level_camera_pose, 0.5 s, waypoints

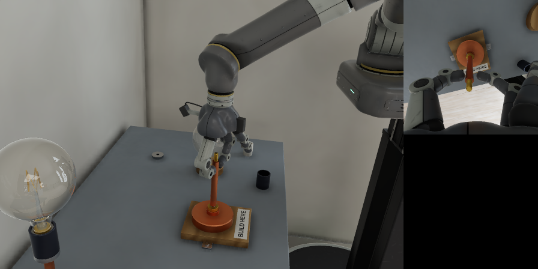R 52 485 804, 0 100 0, 51 0 86, 24, tips 0 -25 158, 30 124 157, 0 22 160, -30 125 157. Base. Camera 656, 2 44 90, 100 -4 0
R513621451500600500551500586024t500500500i500500500m500500500r500500500 B500500500

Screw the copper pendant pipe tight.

R512621451500600500446500584024i500501500
